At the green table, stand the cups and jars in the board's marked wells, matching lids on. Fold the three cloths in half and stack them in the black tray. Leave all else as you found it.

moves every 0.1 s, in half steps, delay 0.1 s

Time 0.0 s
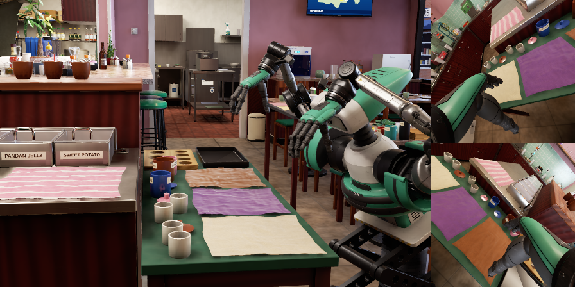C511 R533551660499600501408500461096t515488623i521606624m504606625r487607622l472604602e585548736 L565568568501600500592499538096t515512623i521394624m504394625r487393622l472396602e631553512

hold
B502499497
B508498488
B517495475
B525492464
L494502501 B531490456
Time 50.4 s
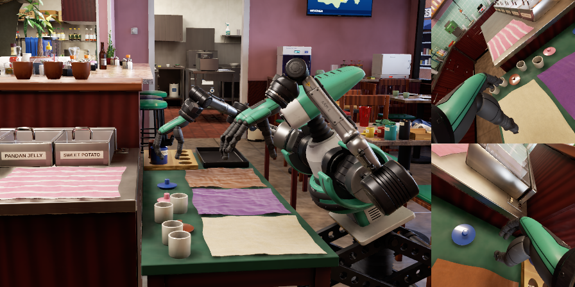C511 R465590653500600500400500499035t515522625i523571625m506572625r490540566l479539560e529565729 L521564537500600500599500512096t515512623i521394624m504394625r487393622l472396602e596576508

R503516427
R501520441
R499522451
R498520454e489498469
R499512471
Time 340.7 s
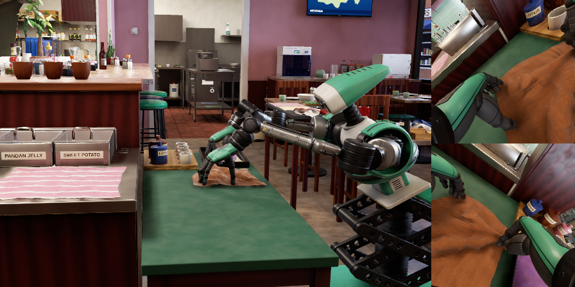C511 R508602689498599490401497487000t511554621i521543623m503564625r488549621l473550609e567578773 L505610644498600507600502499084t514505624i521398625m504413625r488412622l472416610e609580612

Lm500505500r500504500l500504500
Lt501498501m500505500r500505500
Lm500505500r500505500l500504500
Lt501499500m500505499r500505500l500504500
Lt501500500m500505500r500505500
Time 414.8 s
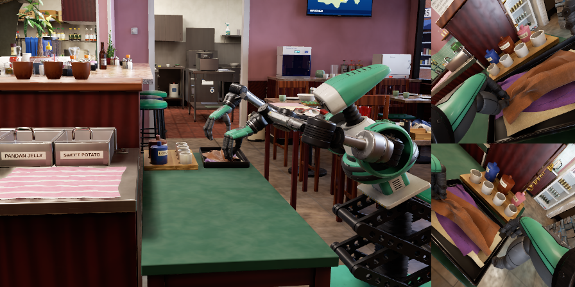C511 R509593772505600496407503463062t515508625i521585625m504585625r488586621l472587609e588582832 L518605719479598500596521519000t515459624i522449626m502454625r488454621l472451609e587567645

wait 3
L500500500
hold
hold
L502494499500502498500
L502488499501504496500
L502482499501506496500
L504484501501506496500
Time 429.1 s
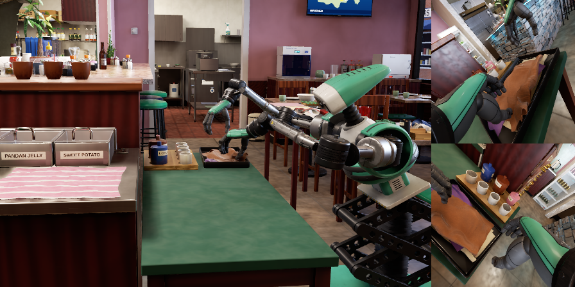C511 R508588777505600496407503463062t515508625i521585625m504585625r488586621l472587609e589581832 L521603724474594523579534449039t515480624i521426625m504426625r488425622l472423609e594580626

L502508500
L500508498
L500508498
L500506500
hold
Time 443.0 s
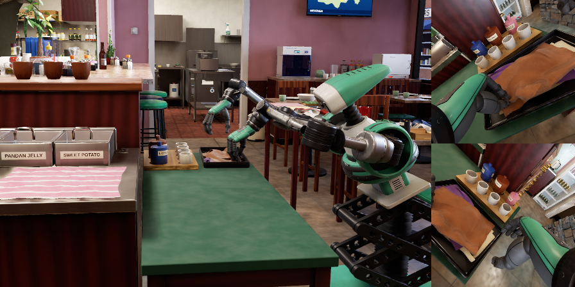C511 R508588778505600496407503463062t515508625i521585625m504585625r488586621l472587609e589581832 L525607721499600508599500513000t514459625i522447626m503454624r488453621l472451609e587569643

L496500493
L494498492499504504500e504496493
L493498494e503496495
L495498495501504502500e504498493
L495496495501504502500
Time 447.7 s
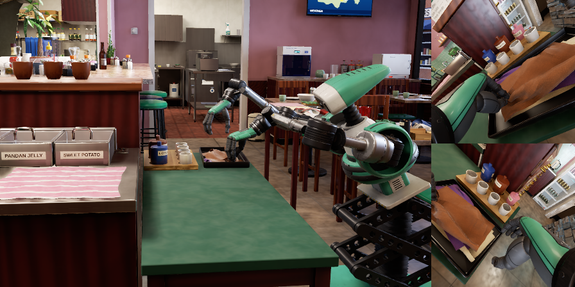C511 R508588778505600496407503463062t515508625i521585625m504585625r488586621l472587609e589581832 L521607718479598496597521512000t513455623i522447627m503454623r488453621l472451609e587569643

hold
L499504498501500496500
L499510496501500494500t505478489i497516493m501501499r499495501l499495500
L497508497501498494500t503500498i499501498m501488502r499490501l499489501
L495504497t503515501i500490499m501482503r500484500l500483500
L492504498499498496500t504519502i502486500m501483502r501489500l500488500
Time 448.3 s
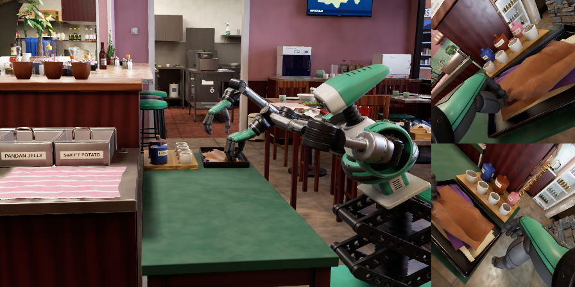C511 R509588778505600496407503463062t515508625i521585625m504585625r488586621l472587609e589581832 L521608718482598497598518512000t511455623i520446627m503450624r487449622l472447610e587569643

L492502498499498494500t504520502i501487499m501486501r501492499l501495499
L494502501500498490500t502517501i500490499m501490500r500495500l501495499
L496504501502498490500t502514501i500497499m501493499
L494504499502498492500t501511501i499502500m500500499
L494504499502500492500t500496500i499501500r500501500l500501500
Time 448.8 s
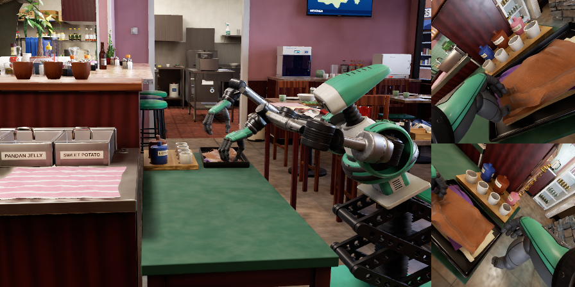C511 R509588778505600496407503463062t515508625i521585625m504585625r488586621l472587609e589581832 L519608717488599497598512514027t516473623i521431625m504431625r488435622l473433609e586569645

L494504499499500494500t501482496i499507498m500506499
L494504499499498496500t502468490i500512496m500508498
L494502499500498498500t503467486i500515495m500509497
L494500499500498498500t502481492i500509498m500506499l500501500
Lt500493497i500506499m500503500r500502500l500502500
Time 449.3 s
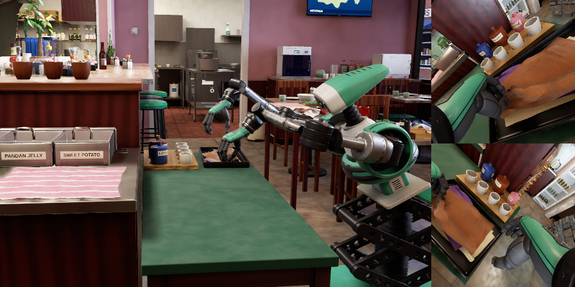C511 R508588778505600496407503463062t515508625i521585625m504585625r488586621l472587609e589581832 L518608717493600497599507515000t517453619i521439623m504438623r488436622l473434609e586570646

Lt500499501i500503500m500501501r500503500l500503500
Lt499502502i500502501r500504500l500503500
Lt499504503i500501501m500500501l500503500
Lt499506503i500500501r500502500
Lt499505502r500502500l500502500
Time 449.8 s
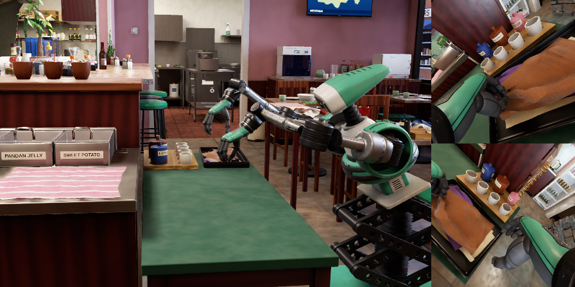C511 R509588778505600496407503463062t515508625i521585625m504585625r488586621l472587609e589581832 L518608717494600497598507516001t517456621i521439625m504439624r488440622l472438609e586570646

Lt499505502r500502500l500502500
Li500499500r500502500
Lt499505502
Ll500501500
Lt499505502i500498501
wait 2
Lm500500501r500501500l500501500
L502500500t499505501m500499501r500499500l500500501
L502492500t499513502i500494500m500493501r500492501l499492501
L502484500t499522501i500487500m500486500r500484501l499485501
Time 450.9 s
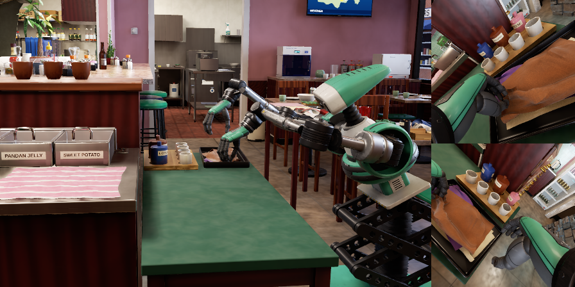C511 R508588778505600496407503463062t515508625i521585625m504585625r488586621l472587609e589581832 L518607717494600497598507516007t515460623i521437626m504439625r488442622l472441609e586570647

L500478500t500523501i500485500m500486500r500480500l499482500e504486501
L501476504t500516500i500489500m500487500e503484505
L499480514500504500500r500491499l501490499
L499486522502508500500m500496500
L498486526502508500500
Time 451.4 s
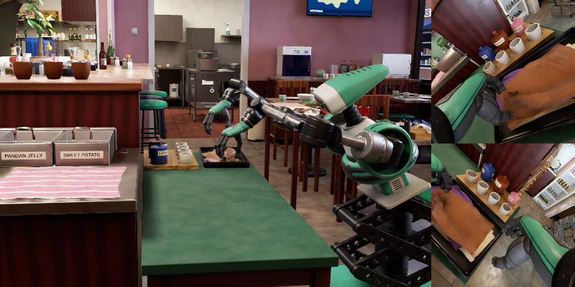C511 R509588778505600496407503463062t515508625i521585625m504585625r488586621l472587609e588581832 L517603719494600497599507514049t515485625i521421626m504421626r488421622l471420610e586567648

L500486527502508500500l501499500
L500486529500508500500
L500488527500508500500
L498488526500508500500
L498486526501508502500
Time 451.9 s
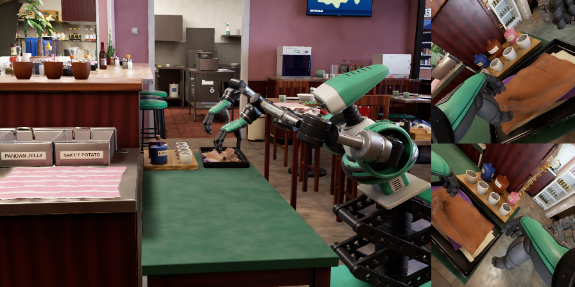C511 R508588778505600496407503463062t515508625i521585625m504585625r488586621l472587609e588581832 L517600726494600498600506507050t515486625i521421626m504420625r488420622l473418609e585567652

L500486529501510502500
L498486526502510500500
L498486526500508500500
L499490522500506500500
L501494515
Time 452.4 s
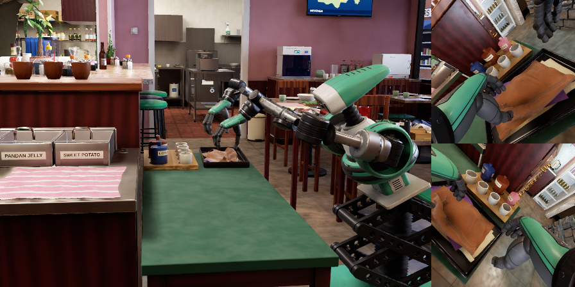C511 R508588777505600496407503463062t515508625i521585625m504585625r488586621l473587609e588581832 L516596732493600500600507500050t515486625i521421626m504420625r488420622l473418609e584566657

hold
hold
L504504507e501494504
L508512518499500498500
L513516525
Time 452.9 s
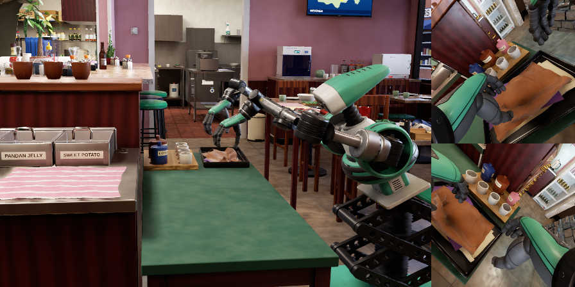C511 R508588777505600496407503463062t515508625i521585625m504585625r488586621l472587609e589581832 L517597735493600500600507499050t515486625i521421626m504420625r488420622l473418609e584566658

L513518525499500498500
L511516523
L510516521499500498500
L505516515
L499516506
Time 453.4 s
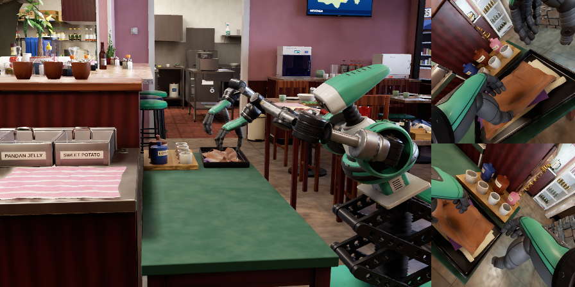C511 R508588778505600496407503463062t515508625i521585625m504585625r488586621l472587609e589581832 L520601740495600498600505499050t515486625i521421626m504420625r488420622l473418609e583566663

L496516501
L496516499
L496514499
L494514499
L496512499
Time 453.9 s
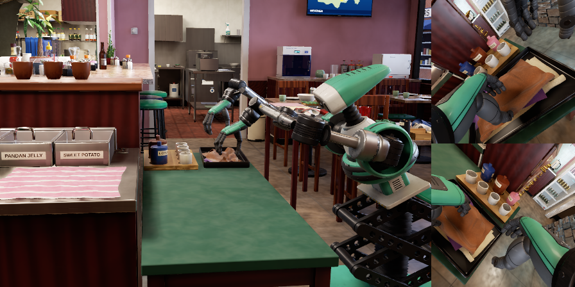C511 R508588778505600496407503463062t515508625i521585625m504585625r488586621l472587609e589581832 L518605741495600498600505499050t515486625i521421626m504420625r488420622l473418609e582568664

L498510500
L502506500
L502506500
L500506500
L500506500
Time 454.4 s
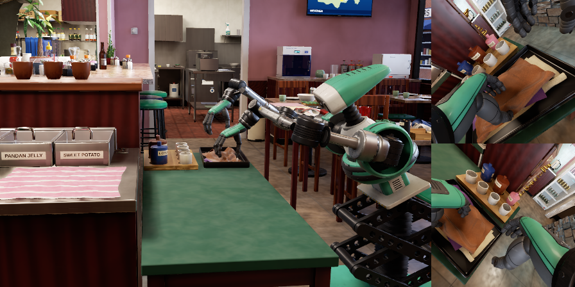C511 R508588778505600496407503463062t515508625i521585625m504585625r488586621l472587609e589581832 L518608741495600499600505499050t515486625i521421626m504420625r487420622l473418609e582570664

hold
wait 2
L498504500t501506500i500494500m500495500r500495500l500495500
L496504501t501508500i500492500m500493500r500494500l500496500
L494504501t501509500i500494500m500494500
L496504501t501508499m500498500l500498500
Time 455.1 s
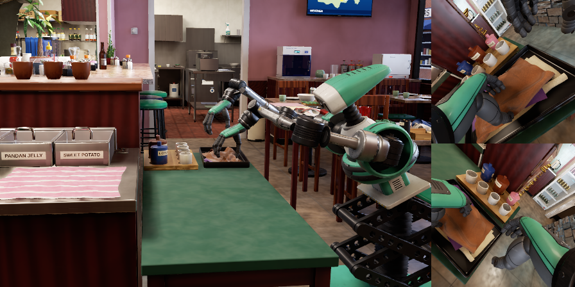C511 R509588778505600496407503463062t515508625i521585625m504585625r488586621l472587609e589581832 L517608741496600499600504499059t515489625i521415626m504416625r487415622l472414609e582570664

hold
L500504500500500500500t501505499
Li500501500
hold
Lt501502501
Lt501501501
Lm500499500
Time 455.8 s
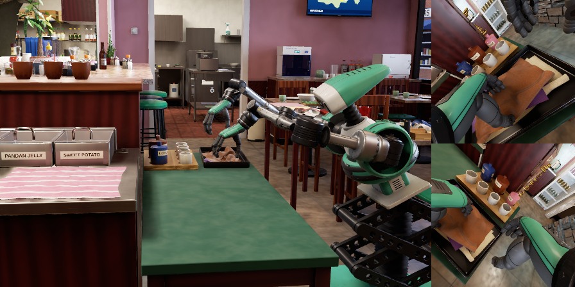C511 R509588778505600496407503463062t515508625i521585625m504585625r488586621l473587609e589581832 L517608741496600499600504499064t515494624i521415626m504415625r487414622l472412609e582570664

L500504500t501507500i499493499m500492500r500494500l500494498
L496504501t501508500m500491500
L494504501t501509500i500493500m500491500
L492504500t500507500i500498501l500499500
L494504501
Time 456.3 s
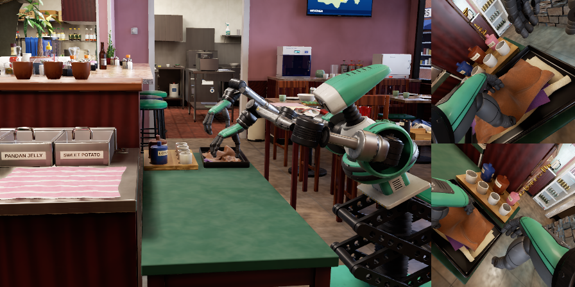C511 R509588778505600496407503463062t515508625i521585625m504585625r488586621l473587609e589581832 L516608741496600499600504499077t516499625i521408625m504406625r487408622l472407608e582570665

L498504501500500500500t500501500i500501500r500501500l500502501
L500504500t500488501i500506500m500503500r500504500l500504501
Lt501475500i500512500m500507500
Lt502464497i500517500m500510500
Lt501473496i500512499r500503500l500502500
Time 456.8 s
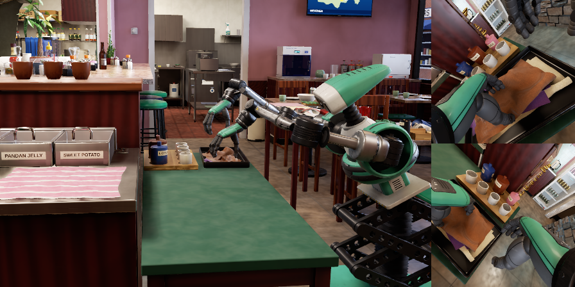C511 R509588778505600496407503463062t515508625i521585625m504585625r488586621l472587609e589581832 L515608741496600499600504499060t515488625i521416626m504410625r487412622l472411609e582570665

Li500512498m500512499r500508500l500507500
Lt500497498i500510498m500513499r500513500l500513500
Lt500504501i500506500m500510500r500515500l500515500
Lt499506501m500506500r500512500l500511500
Lt499506502r500508500l500507500
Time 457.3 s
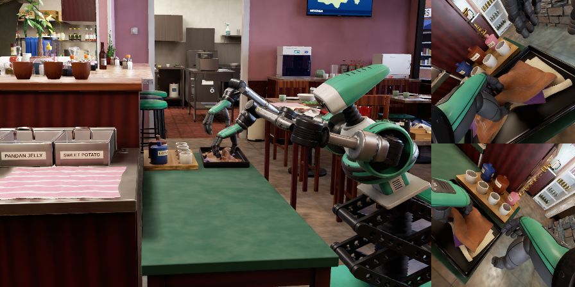C511 R508588778505600496407503463062t515508625i521585625m504585625r488586621l472587609e589581832 L515608741496600499600504499026t516469622i521431625m504425625r487426622l472425609e582571665

Lr500505500l500504500
Lt500503501m500502500r500503500l500503500
Lr500503500l500503500
hold
Lt500502500
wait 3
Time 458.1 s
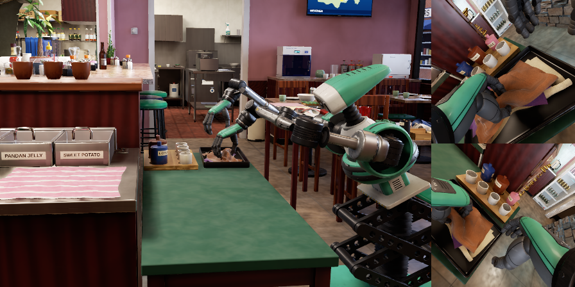C511 R509588778505600496407503463062t515508625i521585625m504585625r488586621l472587609e589581832 L515608741496600499600504499031t515475624i521431625m504428625r487435622l472433609e582570665

hold
Lt500502501
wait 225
L500498500i500499500
L500494500500500502500t500508501i501493501m500495501r500492501l500493502e502492499
L500490500499500504500t500518501i501482501m500485501r500480501l500484501e505486497
L500488500501500506500t500522500i500477500m500481501r500474500l500476498e503488497
L500488500501500506500t500517499m500483499l500483497e501496496
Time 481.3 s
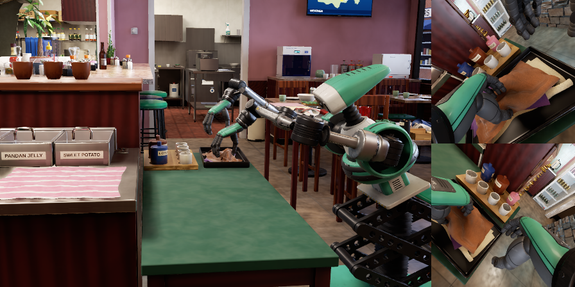C511 R508588778505600496407503463062t515508625i521585625m504585625r488586621l472587609e589581832 L515607741494600498600506499053t515487625i521420626m504419626r487422623l472421611e582569665

L498492500501502506500m500491499r500489499l501490498e499502496
L494492499501502506500i500497500e501498494
L494492499500502508500
L496494499500500508500l500498499
L496494501501502506500
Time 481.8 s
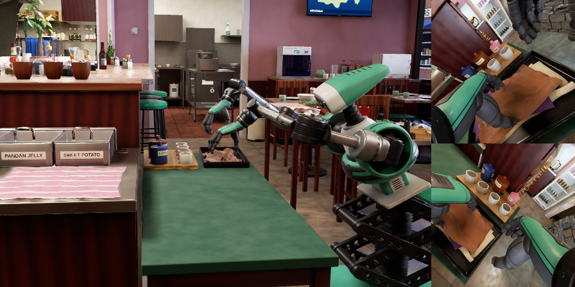C511 R509588777505600496407503463062t515508625i521585625m504585625r488586621l472587609e589581832 L514605741488599499599512498078t515500624i521406625m504407625r487406622l473407608e582568664

L496494501501502506500
L496492499501502506500
L496492499503500507500
L494492499503500507500
L496494501501502506500
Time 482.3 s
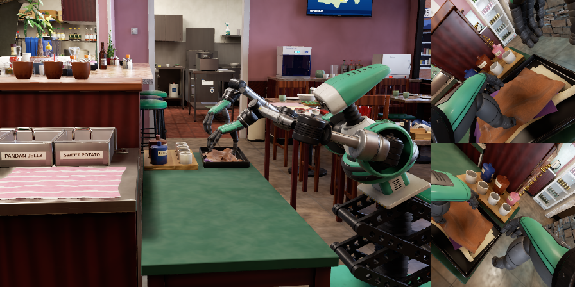C511 R508588778505600496407503463062t515508625i521585625m504585625r488586621l472587609e589581832 L512603741482598500598518497079t515500624i521406626m504406625r487406622l473408608e582568663

L496494499500502508500
L496494499500502508500
L494494499501500506500
L496494501501502506500
L496492501501502506500
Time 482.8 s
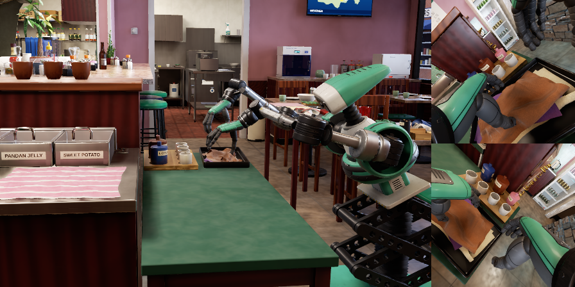C511 R508588778505600496407503463062t515508625i521585625m504585625r488586621l473587609e589581832 L510602741477597501597523496079t515500624i521406626m504406625r487406622l473408608e583568661

hold
hold
hold
L510502500
L516504500
L515506499
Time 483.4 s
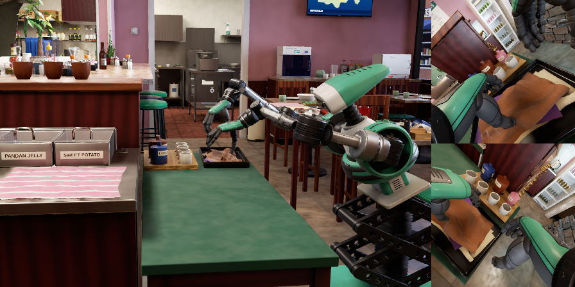C511 R508588778505600496407503463062t515508625i521585625m504585625r488586621l472587609e589581832 L511601741475597501597526495079t515500624i521406626m504406625r487406622l473408608e583568661

L508508500
L504512501
L502512500
L502512500
L502510500
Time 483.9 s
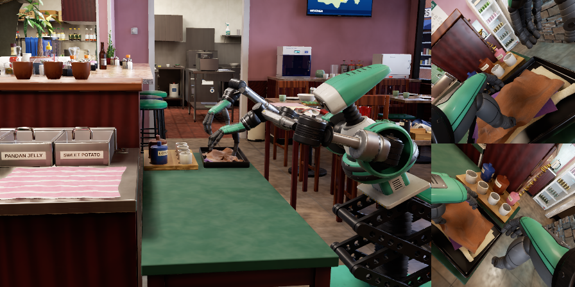C511 R508588778505600496407503463062t515508625i521585625m504585625r488586621l472587609e589581832 L512604741474597501597526495079t515500624i521406626m504406625r487406622l473408608e583569660

L504506501
L506502501
L508502502t500501501
L508502502
L508502500
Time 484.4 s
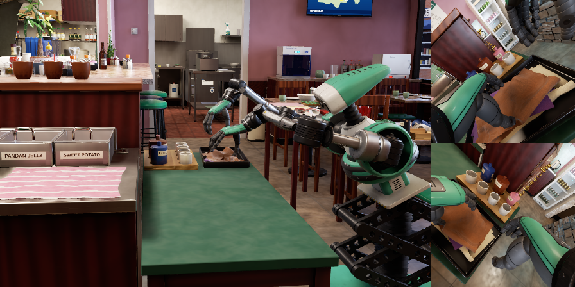C511 R508588778505600496407503463062t515508625i521585625m504585625r488586621l472587609e589581832 L514605741475597501597525495077t514498625i521406626m504406625r487406622l473408608e583569659

L510502500t501503500
L510502500t501504499
L508502502e503492497
L508502502t501505499
L508502502
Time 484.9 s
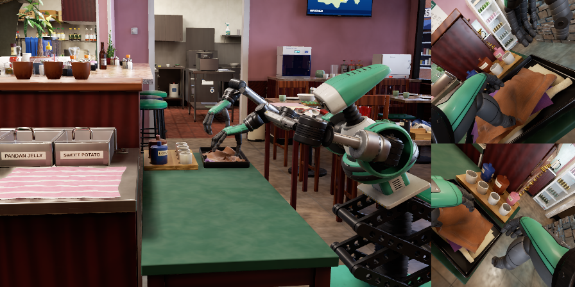C511 R508588778505600496407503463062t515508625i521585625m504585625r488586621l473587609e589581832 L516605741475597501597525495077t514499625i521406626m504406625r487406622l473408608e583569659

hold
L502502499
hold
Lt501504499
hold
hold
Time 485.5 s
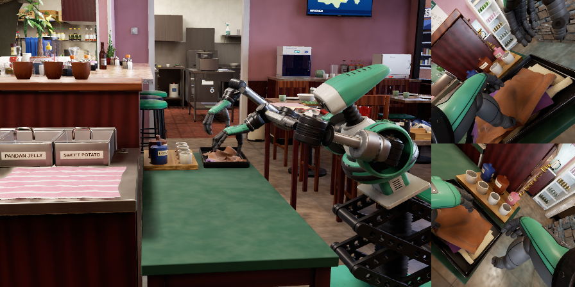C511 R508588778505600496407503463062t515508625i521585625m504585625r488586621l473587609e589581832 L516605741475597501597525495079t515500624i521406626m504406625r487406622l473408608e583568659

Lt501503500
L500498500t501502500
L500492500
L500488500
L500484500t501500500
L500484500t499498500
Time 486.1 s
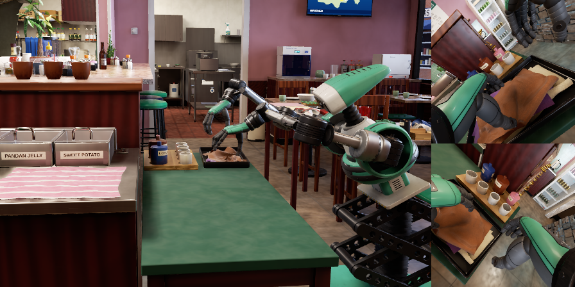C511 R508588778505600496407503463062t515508625i521585625m504585625r488586621l472587609e589581832 L516603741475597501597525495081t516503624i521406626m504406625r487406622l473408608e583568659

L500484500
L504484493500498500500t499498500
L507484479501496496500
L510484467501496494500
L510486463499496494500
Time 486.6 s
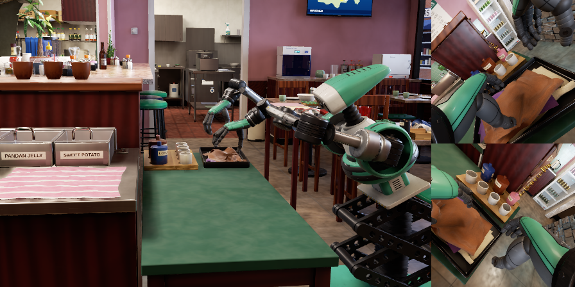C511 R508588778505600496407503463062t515508625i521585625m504585625r488586621l472587609e589581832 L517600739476597501597524497079t515500624i521406626m504406625r487406622l473407608e584566658

L510486465497494493500
L510486465498494491500
L510486465500494492500e509488479
L510486465500496492500
L510486465500496492500
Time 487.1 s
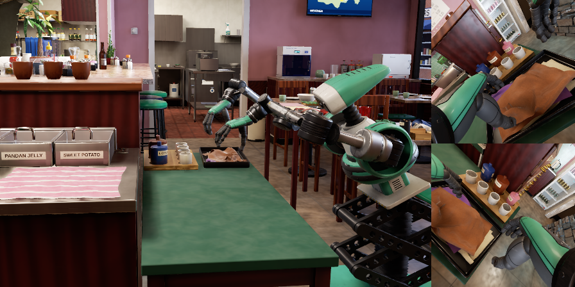C511 R508588778505600496407503463062t515508625i521585625m504585625r488586621l472587609e589581832 L520596730482598499598518501079t515500624i521406626m504406625r487406622l473407608e585565652

L510486465500496492500
L510486463497494493500
L510486465497494493500
L508488473499496494500
hold
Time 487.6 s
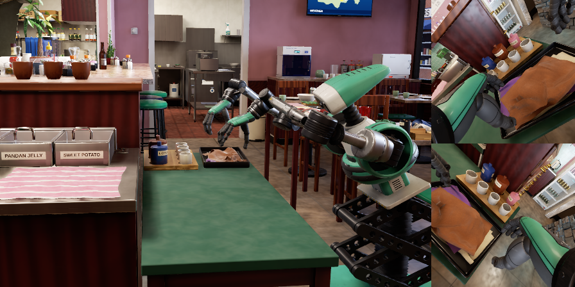C511 R508588778505600496407503463062t515508625i521585625m504585625r488586621l472587609e589581832 L522593721489599498599512505079t515500624i521406626m504406625r487406622l473407608e588563646

L501498496
hold
hold
R495502487498498508500t500505500i500495500m500495500r500494500l500494500 L494502499499508504500t500493500i500505500m500506500r500505500l500506501
R490506473496498516500t500510500i500489500m500489500r500489500l500489500 L488506499501516506500t500487500i500510500m500511500r500510500l500512501
R487508466496496519500t500511500i500489500m500489500r500489500l500490500 L484510498502520509500t500487500i500511500m500512500r500511500l500512501
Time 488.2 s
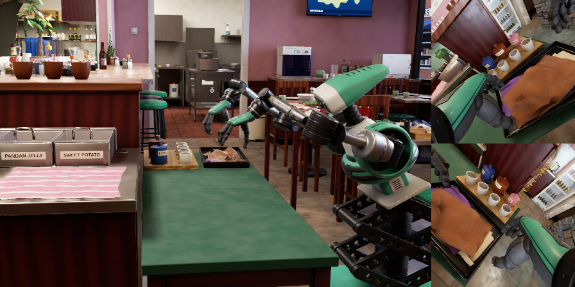C511 R508588776502600495407500463057t515510625i521583625m504583625r488583622l473584609e589581832 L522593720488599498599512502073t515497624i521409626m504409625r487409622l473412609e588564645

R487508466494496519500t500508499i500496500m500498500r500495500l500497500 L484508500502522509500t500488500i500511500m500512500r500511500
R487508468494496519500t500499500i500499500m500499500l500499500e506506508 L484508500502522511500t500499500i500500499m500501500r500505500l499499499e509510478
R487508468494496519500t500499500i500499500r500499500l500499500 L484506498502522511500t500491500i500504500m500502500r500505500l499500500
R487508466494496519500t501512498i500492499m500495499 L484508498502520511500t499500500m500502500l500501500
R487510466494496519500t500502500i500498500m500498500 L484510498502522509500t500496500i500505500m500505500r500503500
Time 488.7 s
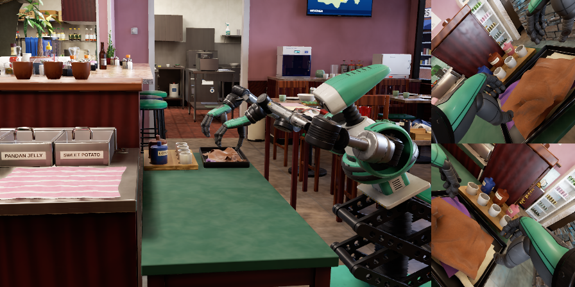C511 R503590767486598490410483460043t515517624i521575625m504576625r488575622l472577609e590583833 L517595720480598503597520484049t515484624i521419625m504420625r487421622l472420609e589567639

R485510466494496519500t500507499i500496499m500498500 L484510498502522509500t500499500i500501500m500501500
R487508466494496519500t499495501i500503501m500500501 L484508498502522509500t501484497i500507499m500503499l500501500
R487508466494496519500i500502500 L484508498502520509500t500499500i500502500m500501500
R489510469494496519500 L484508498502518509500t500494499i500504500m500503500
R490514479 L488510499501512506500t499508501i500499500m500500501
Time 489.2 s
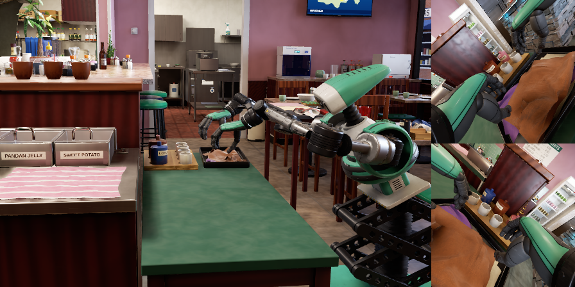C511 R499593758470594484416466458037t515521624i521573625m504573625r488574622l472576609e590587833 L513598720474596508590528467036t515476623i521425625m504424625r487423622l472422609e590572635

R496516491499498506500 L494510499t500505501i500499500
R499516498 L498512500
R500518498 L500512500
R499518498 L500514500
R499516498 L498512500
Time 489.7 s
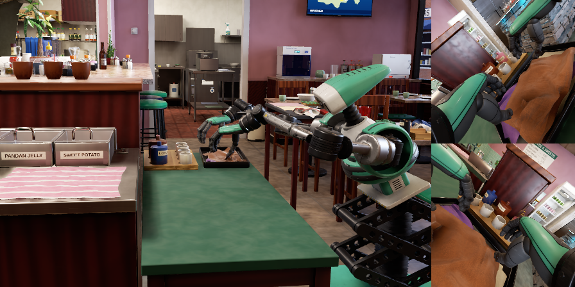C511 R498597756466593483418462457038t515520624i521573625m504573626r488574622l472576609e590589833 L511601720472596510588529463042t515482625i521424625m504424626r487423622l472422609e590575634

R499510498
hold
hold
hold
R502504500 L502504500
R502510499 L502508500
